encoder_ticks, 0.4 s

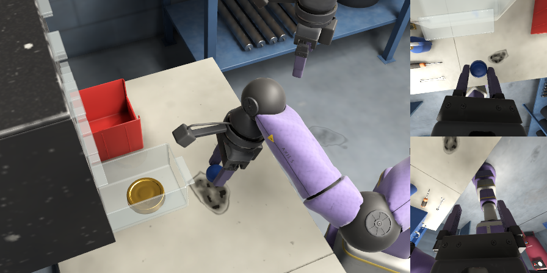R joints 98 6 -79 87 -84 102 -98, 324 50 384, 0 0 -100, 0 -100 0, 68. L joints 49 55 -31 102 52 -104 56, 395 303 315, 30 18 -94, 52 -85 0, 33. Torso joints 578. Camera 253 706 958, 23 -57 -79, -92 -38 0
3159,2116,1153,3033,1093,3213,931,68,2607,2678,1690,3210,2645,862,2684,33,578

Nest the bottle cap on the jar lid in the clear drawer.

3157,2117,1152,3035,1092,3211,932,68,2902,2691,1540,3083,2732,776,2703,28,579
